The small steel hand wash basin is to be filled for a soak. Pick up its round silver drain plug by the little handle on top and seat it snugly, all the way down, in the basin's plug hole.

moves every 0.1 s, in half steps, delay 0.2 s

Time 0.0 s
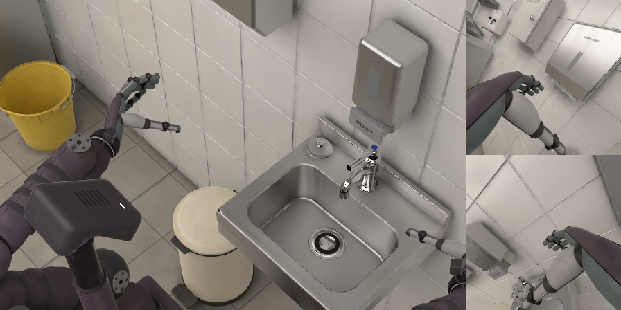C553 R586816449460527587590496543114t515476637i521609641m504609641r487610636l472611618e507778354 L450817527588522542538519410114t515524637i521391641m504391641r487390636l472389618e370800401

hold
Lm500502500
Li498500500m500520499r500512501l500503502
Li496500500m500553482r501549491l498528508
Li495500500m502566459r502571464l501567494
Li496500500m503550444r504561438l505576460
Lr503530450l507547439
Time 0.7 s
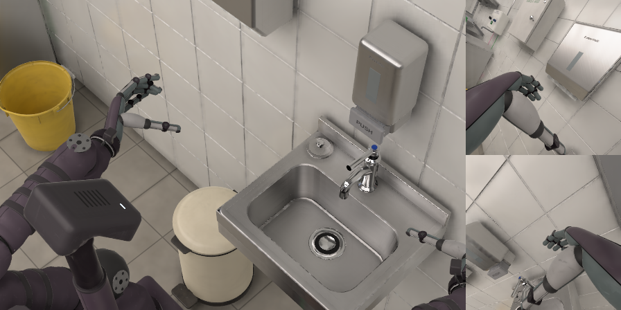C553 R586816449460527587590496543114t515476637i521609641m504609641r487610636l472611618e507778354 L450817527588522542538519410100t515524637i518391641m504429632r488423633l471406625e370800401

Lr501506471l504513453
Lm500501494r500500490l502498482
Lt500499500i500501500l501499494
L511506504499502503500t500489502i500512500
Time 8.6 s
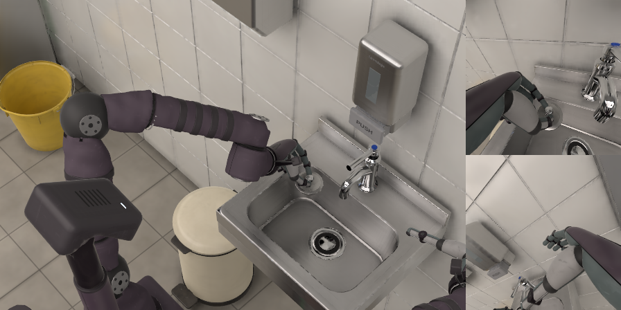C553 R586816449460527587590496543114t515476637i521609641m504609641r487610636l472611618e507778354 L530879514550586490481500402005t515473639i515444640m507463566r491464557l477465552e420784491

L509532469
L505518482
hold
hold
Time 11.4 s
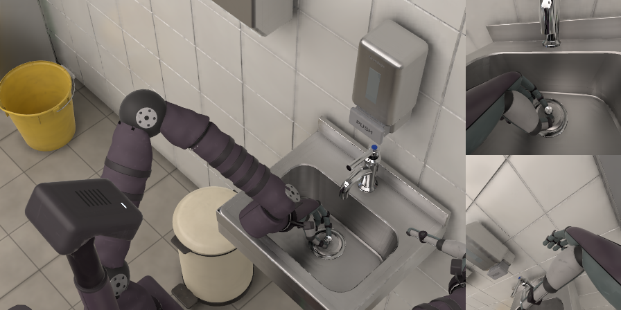C553 R586816449460527587590496543114t515476637i521609641m504609641r487610636l472611618e507778354 L540909495548586481462500408008t516475639i515442640m507463566r491464557l477466552e442799505

L495470498498502501500t500515500m500502509r500502506l501503507
L491458500i500494500m500500507r500501507l500501506
L485446501499500498500m500499505r500502506
L476430501498500496500r500502505
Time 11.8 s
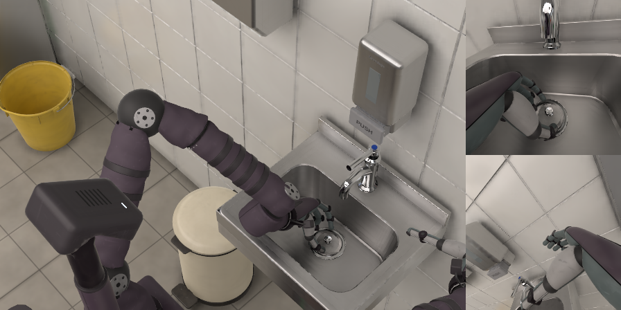C553 R586816449459527587590496543114t515476637i521609641m504609641r487610636l472611618e507778354 L540906495547586480462500408037t515495639i515421641m507466575r491466564l478468559e440797503

L466414499497500495500l500500501e424450459
L454402498497498493500m500500501
L445398496495498489500
L435398494496498487500
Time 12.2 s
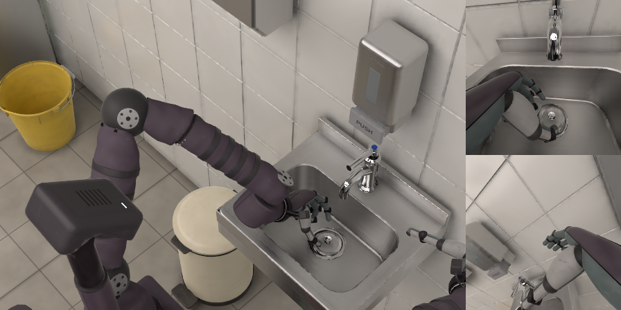C553 R586816449459527587590496543114t515476637i521609641m504609641r487610636l472611618e507778354 L537897495549585480462500408038t515496639i515421640m507465579r491468569l478468562e433791499

L429400492495498485500
L423402493494498483500
L420408492491498482500
L425422492492498484500
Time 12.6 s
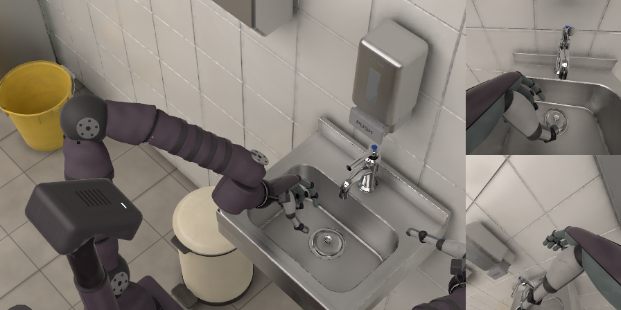C553 R586816449459527587590496543114t515476637i521609641m504609641r487610636l472611618e507778354 L528880494554581479463500407038t515496639i515421640m507465580r491468570l478468562e415781486

L434434492492498484500
L449448496495498485500
L462458499496498487500
L475472499
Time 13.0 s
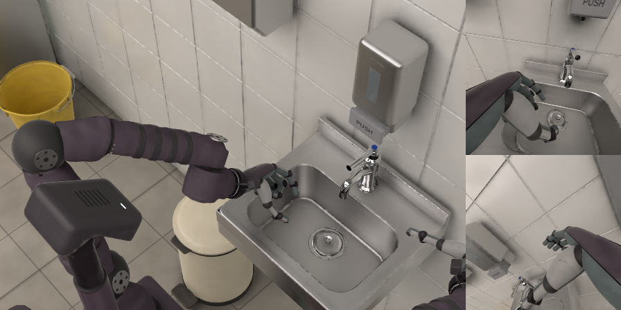C553 R586816449459527587590496543114t515476637i521609641m504609641r487610636l472611618e507778354 L516867493562575476465499406038t515496639i515421640m507465580r491468570l478468562e399776465

L486486498497500495500
hold
hold
hold
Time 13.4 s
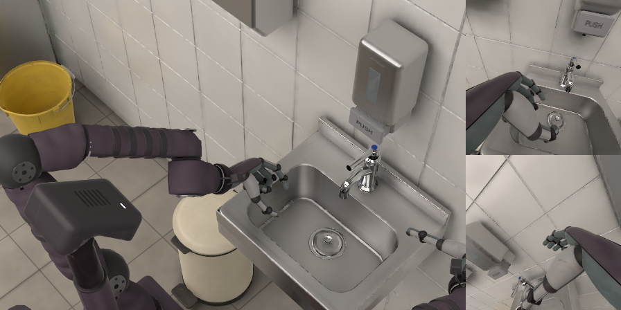C553 R586816449459527587590496543114t515476637i521609641m504609641r487610636l472611618e507778354 L511861493566571476466500406038t515496639i515421640m507465580r491468570l478468562e390777460

hold
hold
hold
hold
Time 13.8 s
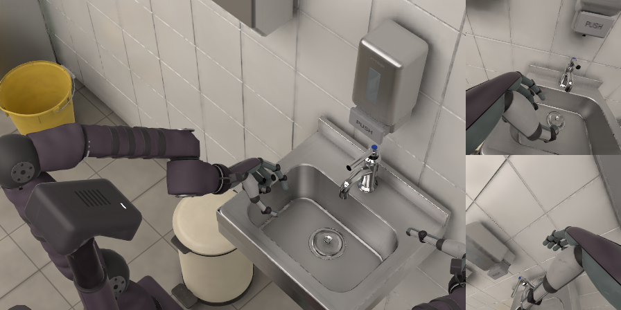C553 R586816449459527587590496543114t515476637i521609641m504609641r487610636l472611618e507778354 L511861493566571475465500406038t515496639i515421640m507465580r491468570l478468562e389777460

hold
hold
hold
hold
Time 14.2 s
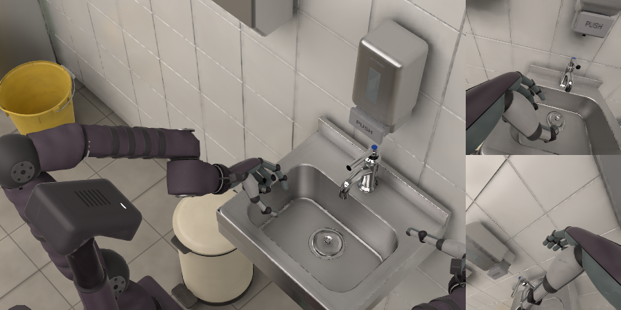C553 R586816449460527587590496543114t515476637i521609641m504609641r487610636l472611618e507778354 L511861493566571475465500406038t515496639i515421640m507465580r491468570l478468562e389777460

done
